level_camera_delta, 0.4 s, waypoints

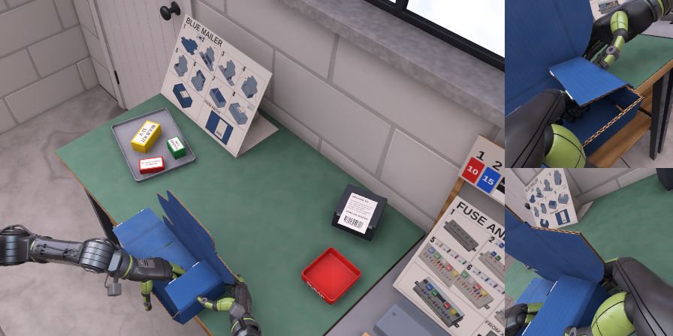R -100 1092 513, -80 38 45, 54 14 83, 70, tips 22 8 125, 22 93 126, 4 94 125, -12 94 121, -28 90 109. L -216 1143 515, 22 94 -27, -91 10 -41, 90, tips 15 6 124, 21 -100 126, 4 -97 125, -12 -96 122, -27 -93 108. Base. Camera 2012, 0 77 64, 100 0 0

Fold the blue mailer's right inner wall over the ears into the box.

R497505501500500499483t493505500i499494500m500496500r500498500l500499500 L489492511501500504489t500494501i500503500m500502500r500502500l500498500 B500500500
